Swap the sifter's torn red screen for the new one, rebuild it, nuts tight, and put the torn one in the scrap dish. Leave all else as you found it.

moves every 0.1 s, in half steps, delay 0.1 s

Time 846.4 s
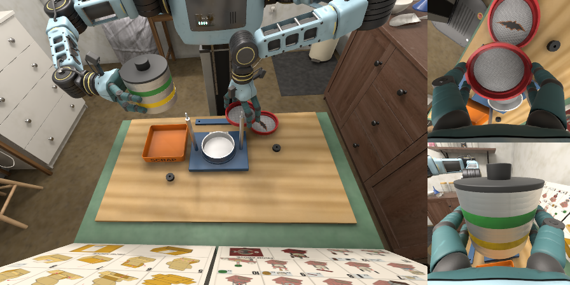C554 R449578353598505483483500401105t519441631i519561632m481560632r481440632e370559434 L507621373500600499558499418102t519559632i519441632m481441633r481559632e581551380

L397496526500508502500
L430500462
L460502408
L482506369
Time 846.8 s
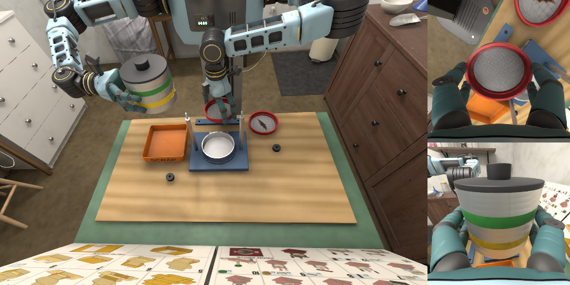C554 R449578353598505483483500401105t519441631i519561632m481560632r481440632e370559434 L492621369500600499555499416102t519559632i519441632m481441633r481559632e568553376

L491510360
L497520384
L499528420
L502524460
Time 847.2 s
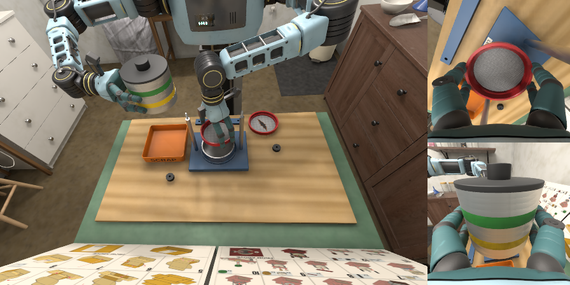C554 R449578353598505483483500401105t519441631i519561632m481560632r481440632e370559434 L491624348500600501555500416102t519559632i519441632m481441633r481559632e562556375

hold
L502504498m501518503
hold
hold
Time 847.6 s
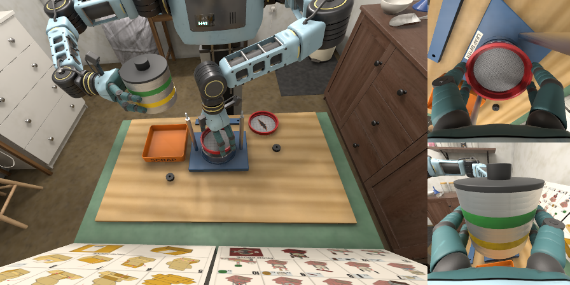C554 R449578353598505483483500401105t519441631i519561632m481560632r481440632e370559434 L491626346500600500555500416102t519559632i519441632m481441633r481559632e561557375

L500510502
L500522500498500502500
L502530500
L502530502500500502500t499491502i500516503m500513502r500485503
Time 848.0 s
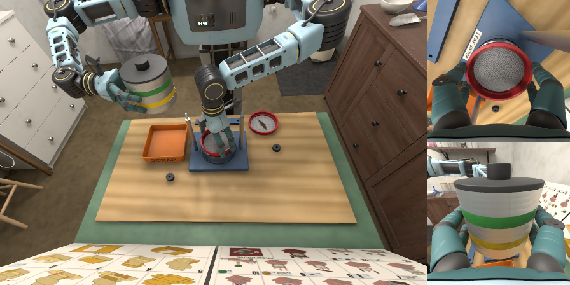C554 R449578353598505483483500401105t519441631i519561632m481560632r481440632e370559434 L490629346499600499555500416102t519559632i519441632m481441633r481559632e561558375

L502520502t500497501i500505501m500504501r500495501
Lt500501500i500499500m500499500r500501500
Lt500503500i500497500m500498500r500503500
Lt500503501m500499501
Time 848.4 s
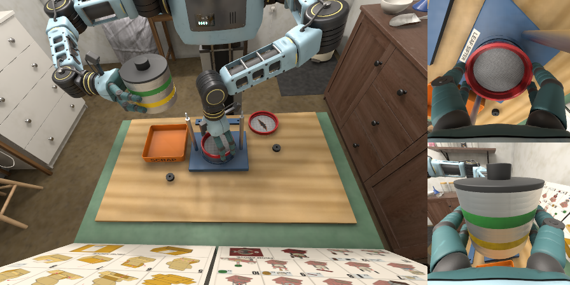C554 R449578353598505483483500401105t519441631i519561632m481560632r481440632e370559434 L490631346499600499555500416107t519561632i519438631m481439632r481561632e561560375

hold
Lt500501500
hold
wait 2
L502488504
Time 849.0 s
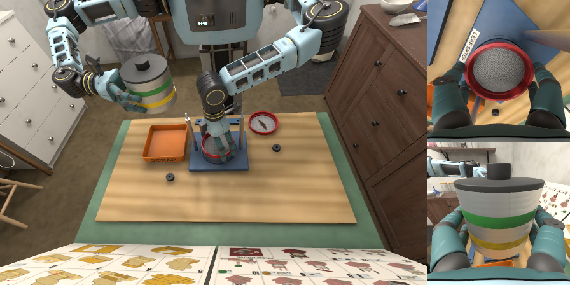C554 R449578353598505483483500401105t519441631i519561632m481560632r481440632e370559434 L490632346499600499555500416110t519564632i519437632m481438633r481563632e561560375

L502476504
L502462504
L502454506t500501500i500498500m500498499r500501500
L503456518t500502499m500497498r500502499
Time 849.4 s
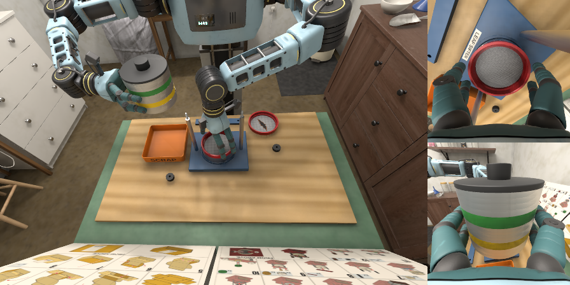C554 R449578353598505483483500401105t519441631i519561632m481560632r481440632e370559434 L490626346499600499555500416111t519564632i519437632m481438633r481563632e561557375

L504464536t500496499i500505499m500502498r500497499
L506478558t500490499i500511499m500509498r500490499
L507486574t500489499m500510499r500490499
L505492584t500489500i500511500m500511500r500490500
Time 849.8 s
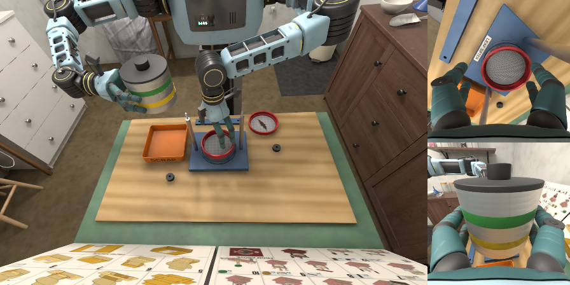C554 R449578353598505483483500401105t519441631i519561632m481560632r481440632e370559434 L491621354498600499555500416095t519556631i519445631m481444631r481556631e565555375

L505494590t500488500i500512500m500512500r500489500e516484503
L506496592502502500500t500487500i500512500m500512500r500488500e514484503
L505496590502508500500t500488500i500511500m500511500r500489500e506492502
L505504584502526498500t500488500i500512500m500511500r500489500
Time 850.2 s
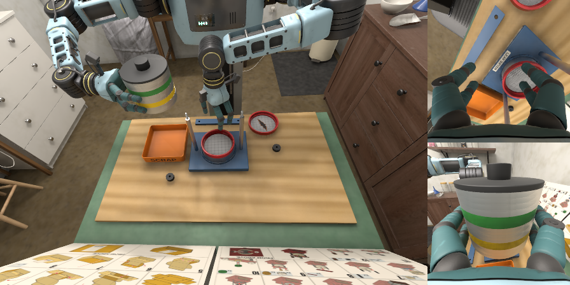C554 R449578353598505483483500401105t519441631i519561632m481560632r481440632e370559434 L492621370498600499553500415067t519541631i519457631m481457631r481543631e568552376

Ri501445498m501448498r501551498 L505514576500544498500t500488500i500512500m500512500r500489500
L502534560500560498500t500495500i500511500m500511500r500489500
L501550544502566498500t500495500i500505500m500505500r500495500
L499560524502566498500i500504500m500504500r500495500
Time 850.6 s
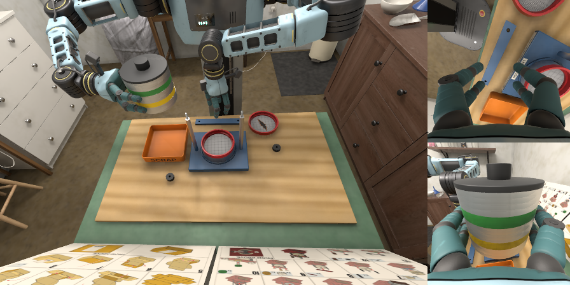C554 R449578353598505483483500401105t519441631i519561632m481560632r481440632e370559434 L492626381499600499524499403046t519531631i519469631m481469631r481532631e567554376

L499562512502562498500t500496499i500505499m500505499r500495499
L500550504500544500500t500499500i500501500m500501500r500499500
L500538500500526500500m500501500r500499500
L502520500i500499500
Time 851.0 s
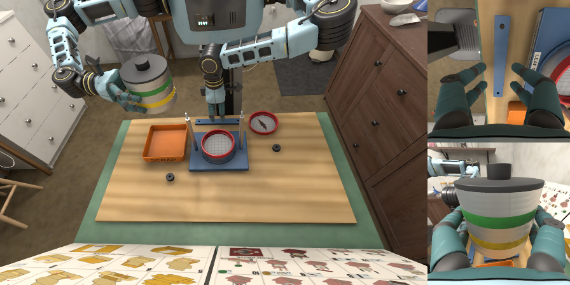C554 R449578353598505483483500401105t519441631i519561632m481560632r481440632e370559434 L491635382500600500495500400041t519529631i519471631m481471631r481530631e564559375

hold
hold
hold
R520496501
R540496496
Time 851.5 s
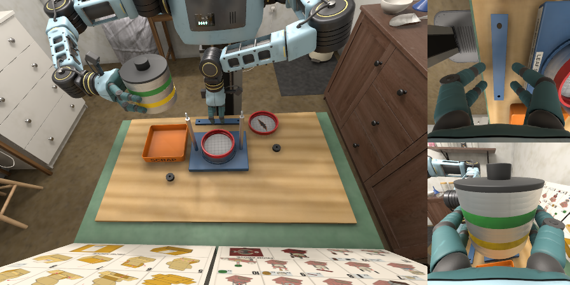C554 R449578353598505483483500401105t519441631i519561632m481560632r481440632e370559433 L491636381500600500493500400042t519529631i519471631m481471631r481529631e564559375

R570498492
R593498486
R611496485
R617496483e528506426
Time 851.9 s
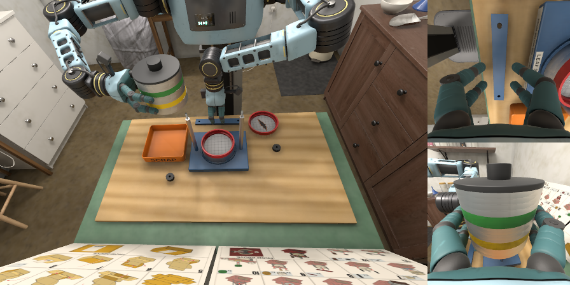C554 R462578351598505483483500401105t519441631i519561632m481560632r481440632e373561425 L491636381500600500493500400042t519529631i519471631m481471631r481529631e564559375

R619504485
R613518485t499536502i501445499m501448499r501551499
R589546489e538522436
R562576492i501445499m501448499r501551499e535532450
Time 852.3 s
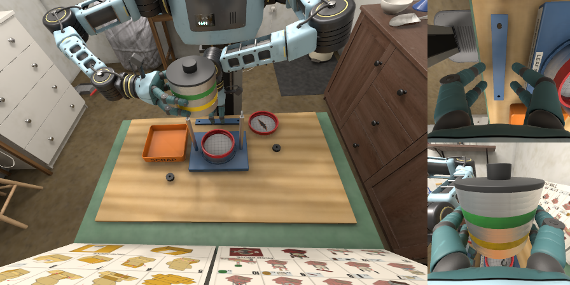C554 R482580347598505483483500401105t518441631i519561632m481560632r481440632e379563412 L491636381500600500493500400042t519529631i519471631m481471631r481529631e564559375

R532600498i501445498m501448498r501551499
R512614501 L500502504
R502618504 L500516502
R502616504 L500530502500498502500
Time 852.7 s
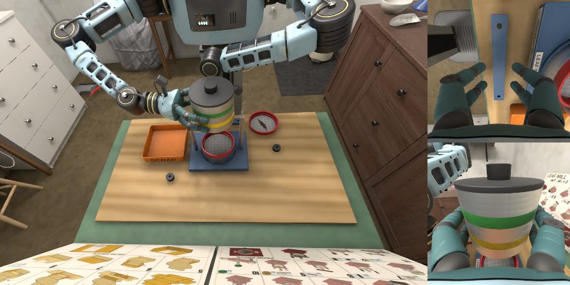C554 R487598346598505483483500401105t518441631i519561632m481560632r481440632e384572408 L491637381500600500493500400042t519529631i519471631m481471631r481529631e564560375

R502604504 L500538502
R502588502 L502536502t500494500i500506500m500506500r500494500
R502562504 L502524502t500488500i500512500m500512500r500488500
R502542504 Lt500488500i500512500m500512500r500487500
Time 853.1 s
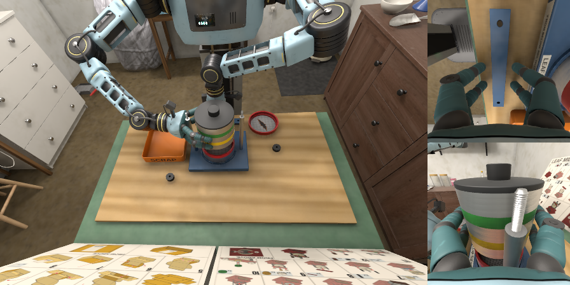C554 R488616346598505483483500401105t518441631i519561632m481560632r481440632e388580407 L491643381500600500494500400036t519526631i519473631m481473631r481527631e563563376

R502528504 Lt500494500i500506500m500506500r500494500
R502522502 Lt500489496i500516494m500516494r500484494
R502514502 L502504504t500479490i500530485m500531484r500469484
Lt500472485i500539475m500540474r500460474
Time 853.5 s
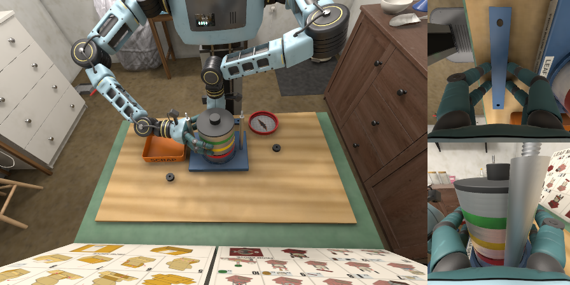C554 R488622346598505483483500401105t518441631i519561632m481560632r481440632e389583406 L491643381500600500494500400021t519519631i519482631m481481631r481519631e563563376

hold
Lt500475487r500462476
hold
R502498502500500500500
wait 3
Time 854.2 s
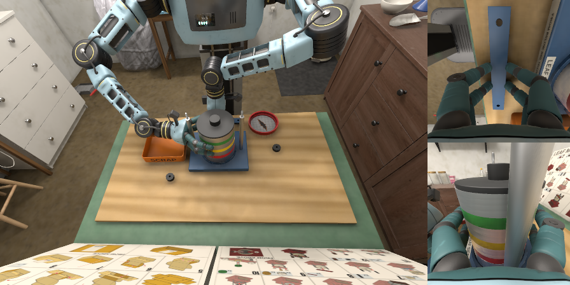C554 R488622347598505483483500401107t518440631i519562632m481561631r481439632e389583406 L491644382500600500494500400019t519517630i519482630m481482630r481517630e563563376

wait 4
Rt500534502i500447499m500451499r500548499
Rt500516503i500475504m500476503r500523503
Rt500499500i500501500m500501500r500499500
Rt500498500i500502500m500502500r500498500
Rt500496500m500503500r500497500
hold
hold
hold
Ri500499501
R488500505 L502488502
R468500508 L502470502
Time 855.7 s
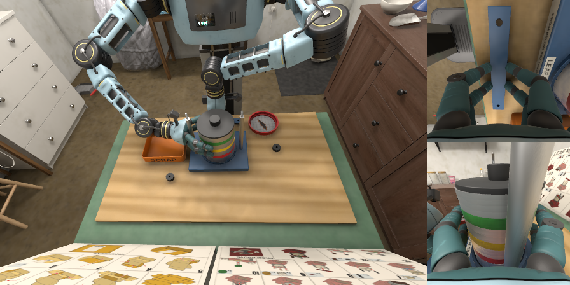C554 R487622347598505483483500401112t518436631i519565632m481564631r481436631e389582407 L491643382500600500494500400019t519517630i519482630m481482630r481517630e563563376

R439498512 L502434502
R409496518t500499500i500501499m500501500r500499500 L502396502
R389490521494500504500 L502370502
R383484523485498509500t501500500 L502356502
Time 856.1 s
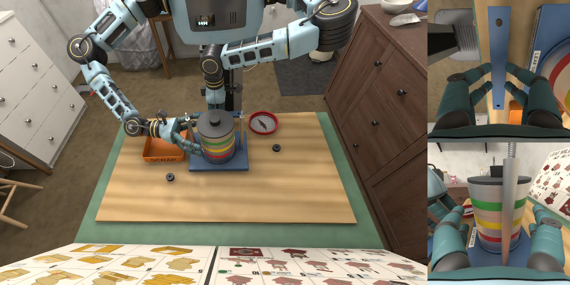C554 R473622349598505483483499402112t518435631i519564632m481565631r481435631e383579413 L491628381499600500494500400019t519517630i519482630m481482630r481517630e566556376

R405474518457494523500t501512500i500489500m500488500r500511500 L502352502500498500500
R440466508426490539500i500489500m500488500 L502352502
R472470496401482550500t500511499i500489499m500489499r500510499 L503356490
R487482485389474555500t500510499i500490499m500490499r500509499 L502362472
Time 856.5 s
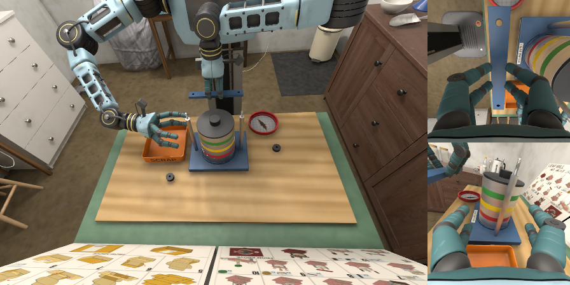C554 R460617351597518483492460409092t519447631i519554632m481554632r481445632e376571421 L491602381499600499495499400019t519517630i519482630m481482630r481517630e568544377

R493496478387466557500t500511500i500490500m500489500r500510500 L502386438
R492504474389460557500t500512500i500488500m500488500r500512500 L500420404500498500500
R492508474393454557500t500513500i500488500m500488500r500512500 L501462378
R493508476395448556500t500512500i500489500m500489500r500511500 L502496366500498500500
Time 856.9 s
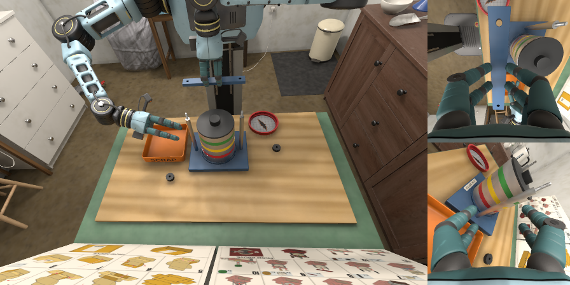C554 R458618346590540485530415457065t519461631i519542631m481542631r481457631e376569419 L491587366499600500496500400019t519517630i519482630m481482630r481517630e567539378

R493508478399440556500t500512500i500489500m500488500r500511500 L503516378
R495508478403434556500t500505500i500488500m500489500r500512500 L502520402
R495508478407428556500t500505500i500495500m500495500r500506500e516484465 L502516438
R495510478411424556500i500495500m500495500r500505500e518482463 L504508470
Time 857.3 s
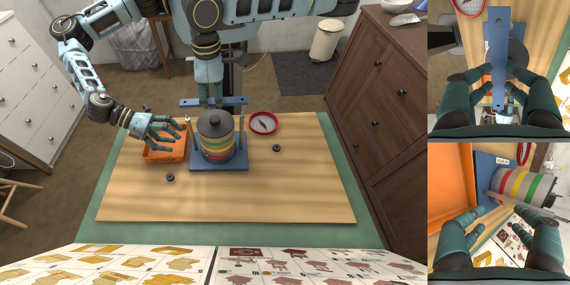C554 R456620342578561487562426527044t519471631i519530631m481530631r481469631e378567415 L491589348499600501496501400019t519517630i519482630m481482630r481517630e562542377

R495510478415418553500t500504499i500494499m500494499r500506499 L503502490
R495510478421412553500t500512497i500481495m500481495r500519495
R493510478427406551500t500499500i500499500m500499500r500502500
R495512478433402550500t500497501
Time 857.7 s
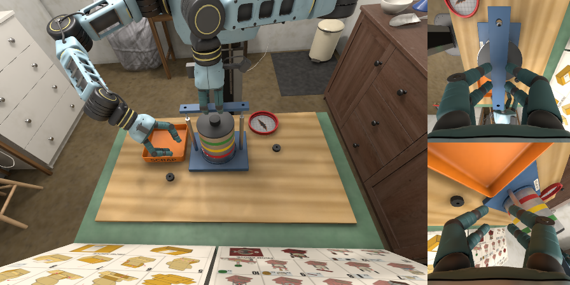C554 R455623338562578490547474584025t519479630i519519629m481519629r481480629e382564408 L491590346499600500496500400019t519517630i519482630m481482630r481517630e562542377

R495512478437398550500
R495512478443394550500
R495512478449390547500
R497512480457386547500e545484451
